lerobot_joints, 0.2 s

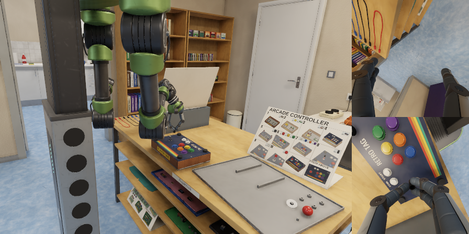R joints -52 18 96 -41 -102 -114, 443 125 944, 0 -1 -100, -89 46 0, 1, tips 0 -10 145, 12 8 146, -12 8 146. L joints 69 -9 126 -30 -114 -46, 166 596 941, 16 53 -83, -85 -36 -39, 126, tips 0 75 145, 12 -74 147, -12 -74 147. Torso joints 665. Base. Camera -236 -837 1366, 55 78 -29, 82 -57 4
{"right_j1.pos": -51.8, "right_j2.pos": 18.5, "right_j3.pos": 95.5, "right_j4.pos": -40.5, "right_j5.pos": -101.8, "right_j6.pos": -114.0, "right_grip.pos": 1, "right_thumb_x.pos": 0.0, "right_thumb_y.pos": -9.6, "right_thumb_z.pos": 145.2, "right_index_x.pos": 11.5, "right_index_y.pos": 8.4, "right_index_z.pos": 146.2, "right_middle_x.pos": -11.5, "right_middle_y.pos": 8.0, "right_middle_z.pos": 146.1, "left_j1.pos": 68.9, "left_j2.pos": -8.9, "left_j3.pos": 126.4, "left_j4.pos": -29.9, "left_j5.pos": -113.5, "left_j6.pos": -45.9, "left_grip.pos": 100, "left_thumb_x.pos": 0.0, "left_thumb_y.pos": 75.2, "left_thumb_z.pos": 145.4, "left_index_x.pos": 11.5, "left_index_y.pos": -74.1, "left_index_z.pos": 146.5, "left_middle_x.pos": -11.5, "left_middle_y.pos": -74.1, "left_middle_z.pos": 146.5, "t1.pos": 665.1, "forward.pos": 0.0, "left.pos": 0.0, "turn_left.pos": 0.0}

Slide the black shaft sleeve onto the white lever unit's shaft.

{"right_j1.pos": -54.2, "right_j2.pos": 21.2, "right_j3.pos": 91.4, "right_j4.pos": -39.7, "right_j5.pos": -99.7, "right_j6.pos": -113.7, "right_grip.pos": 0, "right_thumb_x.pos": 0.0, "right_thumb_y.pos": -4.1, "right_thumb_z.pos": 143.1, "right_index_x.pos": 11.5, "right_index_y.pos": 3.1, "right_index_z.pos": 143.9, "right_middle_x.pos": -11.5, "right_middle_y.pos": 2.7, "right_middle_z.pos": 143.8, "left_j1.pos": 68.9, "left_j2.pos": -8.9, "left_j3.pos": 126.5, "left_j4.pos": -29.9, "left_j5.pos": -113.5, "left_j6.pos": -45.9, "left_grip.pos": 100, "left_thumb_x.pos": 0.0, "left_thumb_y.pos": 75.2, "left_thumb_z.pos": 145.4, "left_index_x.pos": 11.5, "left_index_y.pos": -74.1, "left_index_z.pos": 146.5, "left_middle_x.pos": -11.5, "left_middle_y.pos": -74.1, "left_middle_z.pos": 146.5, "t1.pos": 665.1, "forward.pos": 0.1, "left.pos": 0.0, "turn_left.pos": 0.0}
